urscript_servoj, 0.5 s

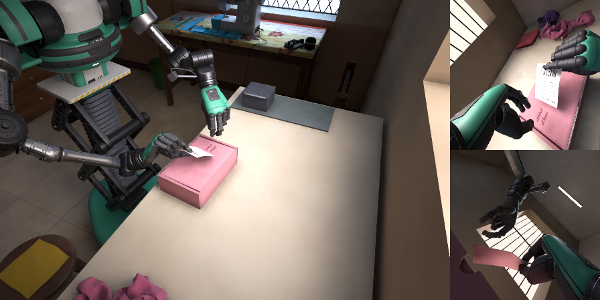R joints 57 42 -106 90 -90 -78 126, 531 -95 151, 98 19 -7, 0 35 94, 0, tips 15 40 123, 17 50 125, 6 45 62, -10 43 56, -22 42 51. L joints 37 16 -33 99 30 -81 5, 531 37 146, 0 1 -100, -83 55 0, 22, tips 15 -28 125, 24 -65 126, 6 -65 125, -10 -40 66, -21 -39 60. Torso joints 312. Base. Camera 946 -558 697, -39 64 -66, 85 52 0
servoj([0.9893, 0.7317, -1.8569, 1.5671, -1.5744, -1.3547, 2.1942]) # right
rq_move(255) # right
set_thumb([0.015, 0.040, 0.123]) # right
set_index([0.017, 0.050, 0.125]) # right
set_middle([0.006, 0.045, 0.062]) # right
set_ring([-0.010, 0.043, 0.056]) # right
set_little([-0.022, 0.042, 0.051]) # right
servoj([0.6539, 0.2723, -0.5786, 1.7252, 0.5209, -1.4155, 0.0883]) # left
rq_move(197) # left
set_thumb([0.015, -0.028, 0.125]) # left
set_index([0.024, -0.065, 0.126]) # left
set_middle([0.006, -0.065, 0.125]) # left
set_ring([-0.010, -0.040, 0.066]) # left
set_little([-0.021, -0.039, 0.060]) # left
set_torso([0.312])
set_base([0.000, 0.000, 0.0000])

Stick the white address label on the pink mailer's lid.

servoj([0.9320, 0.6801, -1.8656, 1.4206, -1.6127, -1.4044, 2.2795]) # right
rq_move(254) # right
set_thumb([0.018, 0.056, 0.117]) # right
set_index([0.021, 0.031, 0.116]) # right
set_ring([-0.010, 0.044, 0.056]) # right
set_little([-0.021, 0.041, 0.051]) # right
servoj([0.6535, 0.2729, -0.5777, 1.7256, 0.5215, -1.4151, 0.0881]) # left
set_middle([0.006, -0.066, 0.126]) # left
set_ring([-0.010, -0.041, 0.066]) # left
set_base([0.000, 0.000, -0.0001])
